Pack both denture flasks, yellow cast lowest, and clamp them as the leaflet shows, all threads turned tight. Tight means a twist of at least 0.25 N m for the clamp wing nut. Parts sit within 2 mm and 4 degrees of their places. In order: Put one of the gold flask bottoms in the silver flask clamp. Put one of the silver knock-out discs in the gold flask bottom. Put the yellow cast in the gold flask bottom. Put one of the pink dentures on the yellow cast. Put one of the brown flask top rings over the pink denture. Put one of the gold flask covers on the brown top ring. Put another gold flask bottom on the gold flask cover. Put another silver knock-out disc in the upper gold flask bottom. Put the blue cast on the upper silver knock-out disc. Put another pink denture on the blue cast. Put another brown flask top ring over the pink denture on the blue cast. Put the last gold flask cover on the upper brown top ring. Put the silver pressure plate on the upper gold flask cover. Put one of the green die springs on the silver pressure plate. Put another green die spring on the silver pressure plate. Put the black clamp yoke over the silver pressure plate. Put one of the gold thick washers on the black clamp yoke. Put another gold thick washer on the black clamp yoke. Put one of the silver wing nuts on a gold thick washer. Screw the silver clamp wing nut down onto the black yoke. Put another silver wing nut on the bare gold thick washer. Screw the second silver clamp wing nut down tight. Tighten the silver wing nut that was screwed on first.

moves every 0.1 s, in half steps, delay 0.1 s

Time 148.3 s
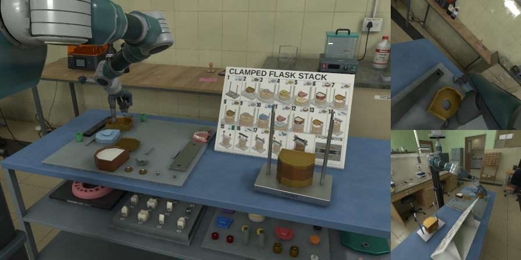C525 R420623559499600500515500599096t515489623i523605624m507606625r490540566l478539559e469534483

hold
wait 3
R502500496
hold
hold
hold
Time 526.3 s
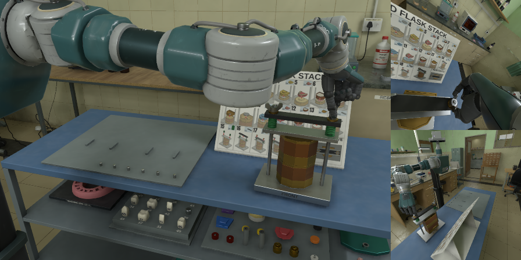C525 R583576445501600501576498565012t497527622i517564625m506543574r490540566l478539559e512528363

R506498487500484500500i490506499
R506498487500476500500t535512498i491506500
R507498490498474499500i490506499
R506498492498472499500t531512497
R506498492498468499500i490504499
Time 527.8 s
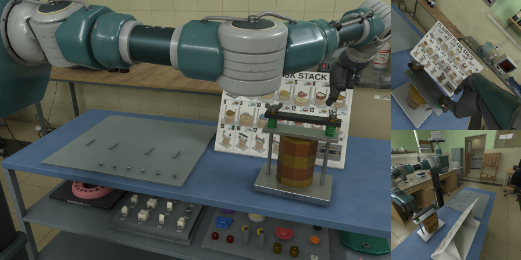C525 R584569443501600501511499599005t534537621i514570626m506543574r490540566l478539559e517526372

Rt484492503i501497499
hold
hold
R466484493500510500500t499497500i500502500e488518474
R435470483499520502500t500492500i500508500e471532444
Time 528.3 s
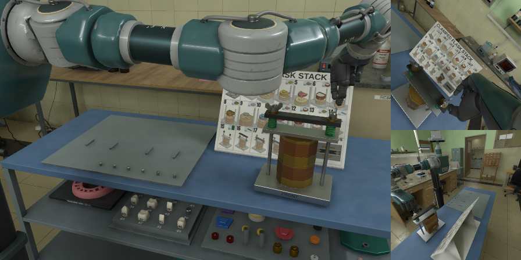C525 R584568443501600501511499599012t516527625i515566625m506543574r490540566l478539559e517526372

R408456474499530502500t500486500i500513500
R401452471497534501500t500483500i500517500
R410458475497530501500t500481500i500518500
R431468483499524502500t500481500i500518500
R460484492499514502500t500484500i500515500
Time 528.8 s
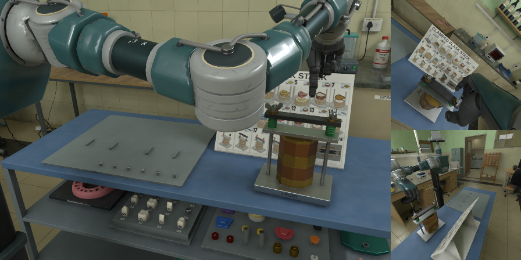C525 R565558438501600500534500594039t515510625i515585626m506543574r490540566l478539559e507533356

Rt500484498i500514499
R497498501i500510498
hold
hold
hold
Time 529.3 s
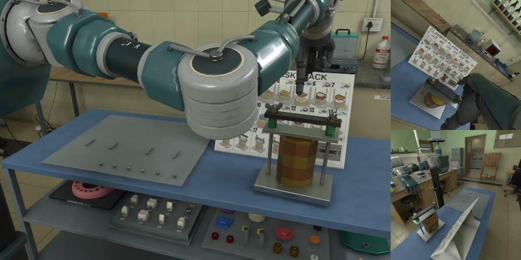C525 R560556437500600500540500592071t515488623i515605624m506543574r490540566l478539559e505533353

hold
R498500504
hold
hold
hold
hold
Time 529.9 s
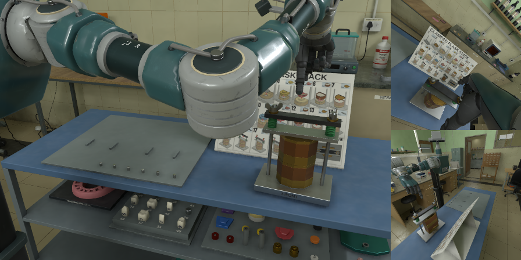C525 R560556437500600499539500592072t515488623i515606624m506543574r490540566l478539559e505533353

hold
hold
hold
hold
hold
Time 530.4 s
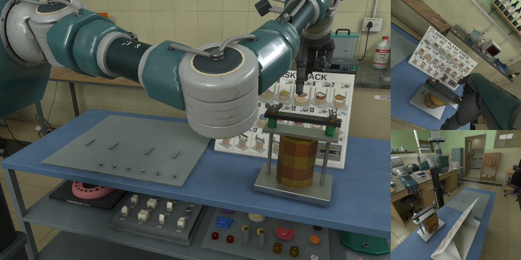C525 R560556437500600499539500592072t515488623i515606624m506543574r490540566l478539559e505533353

hold
hold
hold
hold
hold
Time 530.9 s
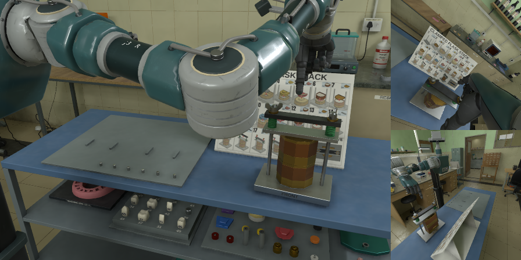C525 R560556437500600499539500592072t515488623i515606624m506543574r490540566l478539559e505533353

done
